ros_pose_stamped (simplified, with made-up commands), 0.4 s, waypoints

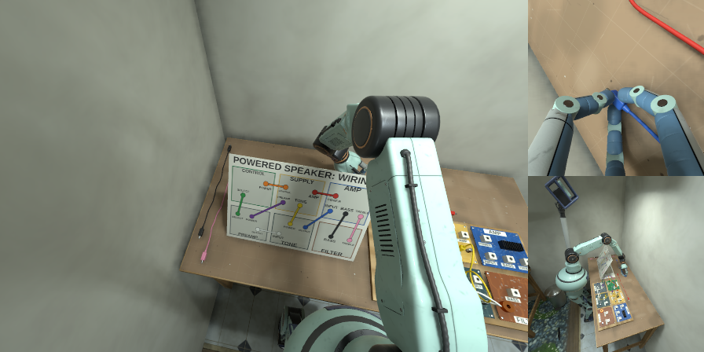R 569 -43 16, 8 -64 -77, -9 76 -64, 9, tips 0 -11 146, 12 4 146, -12 5 146. Base. Camera 36 224 754, 53 11 -84, 20 -98 0
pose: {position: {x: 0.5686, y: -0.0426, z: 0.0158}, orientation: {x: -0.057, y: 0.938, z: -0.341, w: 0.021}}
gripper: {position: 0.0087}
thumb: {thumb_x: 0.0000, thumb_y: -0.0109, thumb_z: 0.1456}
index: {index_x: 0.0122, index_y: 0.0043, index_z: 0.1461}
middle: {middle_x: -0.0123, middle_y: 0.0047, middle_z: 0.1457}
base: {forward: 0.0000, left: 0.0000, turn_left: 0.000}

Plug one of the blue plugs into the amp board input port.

pose: {position: {x: 0.5700, y: -0.0565, z: 0.0364}, orientation: {x: -0.045, y: 0.946, z: -0.319, w: 0.029}}
gripper: {position: 0.0000}
thumb: {thumb_x: 0.0000, thumb_y: 0.0011, thumb_z: 0.1386}
index: {index_x: -0.0069, index_y: -0.0037, index_z: 0.1341}
middle: {middle_x: 0.0072, middle_y: -0.0035, middle_z: 0.1336}
base: {forward: 0.0000, left: 0.0001, turn_left: 0.000}
